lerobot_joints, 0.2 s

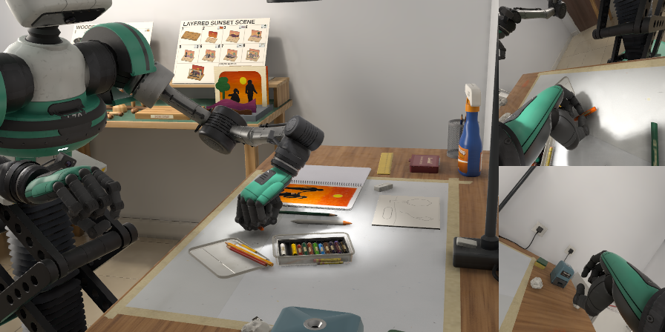R joints 1 42 9 133 11 -37 34, 559 -288 170, 73 4 -68, 68 3 73, 5, tips 18 32 106, 18 62 108, 7 43 74, -10 40 66, -22 39 60. L joints 58 27 -38 76 82 -102 -85, 518 129 4, -1 1 -100, 50 87 1, 0, tips 18 -37 105, 19 -53 108, 6 -44 65, -10 -41 59, -21 -40 53. Torso joints 166. Base. Camera 1191 -841 484, -56 78 -28, 82 57 -5
{"right_j1.pos": 0.8, "right_j2.pos": 41.8, "right_j3.pos": 8.7, "right_j4.pos": 133.1, "right_j5.pos": 10.8, "right_j6.pos": -37.3, "right_j7.pos": 33.9, "right_grip.pos": 6, "right_thumb_x.pos": 17.8, "right_thumb_y.pos": 32.3, "right_thumb_z.pos": 106.2, "right_index_x.pos": 18.0, "right_index_y.pos": 61.9, "right_index_z.pos": 107.7, "right_middle_x.pos": 6.5, "right_middle_y.pos": 43.5, "right_middle_z.pos": 74.0, "right_ring_x.pos": -10.1, "right_ring_y.pos": 40.4, "right_ring_z.pos": 65.7, "right_little_x.pos": -21.5, "right_little_y.pos": 38.7, "right_little_z.pos": 59.6, "left_j1.pos": 58.5, "left_j2.pos": 26.5, "left_j3.pos": -38.2, "left_j4.pos": 76.3, "left_j5.pos": 82.1, "left_j6.pos": -102.2, "left_j7.pos": -85.3, "left_grip.pos": 0, "left_thumb_x.pos": 17.5, "left_thumb_y.pos": -36.6, "left_thumb_z.pos": 105.4, "left_index_x.pos": 18.9, "left_index_y.pos": -53.2, "left_index_z.pos": 107.8, "left_middle_x.pos": 6.5, "left_middle_y.pos": -43.5, "left_middle_z.pos": 65.5, "left_ring_x.pos": -9.8, "left_ring_y.pos": -41.0, "left_ring_z.pos": 58.5, "left_little_x.pos": -21.4, "left_little_y.pos": -40.2, "left_little_z.pos": 53.3, "t1.pos": 165.7, "forward.pos": 0.0, "left.pos": 0.0, "turn_left.pos": 0.0}

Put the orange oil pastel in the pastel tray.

{"right_j1.pos": 0.8, "right_j2.pos": 41.8, "right_j3.pos": 8.7, "right_j4.pos": 133.1, "right_j5.pos": 10.8, "right_j6.pos": -37.3, "right_j7.pos": 33.9, "right_grip.pos": 6, "right_thumb_x.pos": 17.9, "right_thumb_y.pos": 32.4, "right_thumb_z.pos": 106.2, "right_index_x.pos": 17.5, "right_index_y.pos": 61.6, "right_index_z.pos": 107.7, "right_middle_x.pos": 6.5, "right_middle_y.pos": 43.1, "right_middle_z.pos": 73.5, "right_ring_x.pos": -10.2, "right_ring_y.pos": 39.9, "right_ring_z.pos": 64.9, "right_little_x.pos": -21.2, "right_little_y.pos": 38.6, "right_little_z.pos": 59.6, "left_j1.pos": 59.8, "left_j2.pos": 26.4, "left_j3.pos": -37.4, "left_j4.pos": 77.2, "left_j5.pos": 82.8, "left_j6.pos": -103.4, "left_j7.pos": -82.7, "left_grip.pos": 0, "left_thumb_x.pos": 18.6, "left_thumb_y.pos": -45.6, "left_thumb_z.pos": 100.2, "left_index_x.pos": 21.3, "left_index_y.pos": -43.8, "left_index_z.pos": 102.2, "left_middle_x.pos": 6.5, "left_middle_y.pos": -43.5, "left_middle_z.pos": 63.4, "left_ring_x.pos": -9.9, "left_ring_y.pos": -41.3, "left_ring_z.pos": 57.3, "left_little_x.pos": -21.1, "left_little_y.pos": -40.5, "left_little_z.pos": 52.6, "t1.pos": 165.8, "forward.pos": -0.2, "left.pos": -0.2, "turn_left.pos": 0.0}
